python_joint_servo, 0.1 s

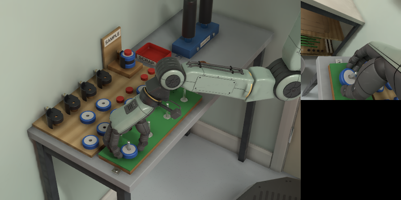R joints -27 7 100 3 -70 -5, 552 275 42, 0 0 -100, 85 53 0, 45, tips 19 24 149, 31 87 150, 8 88 150, -13 51 68. Torso joints 632. Base. Camera 195 1219 1071, 23 -73 -64, -96 -29 0
arm.servo_j([-0.471, 0.124, 1.747, 0.060, -1.230, -0.094])
arm.gripper.move(0.045)
arm.move_thumb(0.019, 0.024, 0.149)
arm.move_index(0.031, 0.087, 0.150)
arm.move_middle(0.008, 0.088, 0.150)
arm.move_ring(-0.013, 0.051, 0.068)
torso.move(0.632)
base.move(0.000, 0.000, 0.000)

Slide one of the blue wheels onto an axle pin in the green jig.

arm.servo_j([-0.470, 0.120, 1.738, 0.061, -1.214, -0.095])
arm.move_thumb(0.019, 0.023, 0.148)
arm.move_index(0.031, 0.088, 0.150)
arm.move_middle(0.008, 0.089, 0.150)
arm.move_ring(-0.013, 0.050, 0.068)
base.move(0.000, 0.000, 0.001)
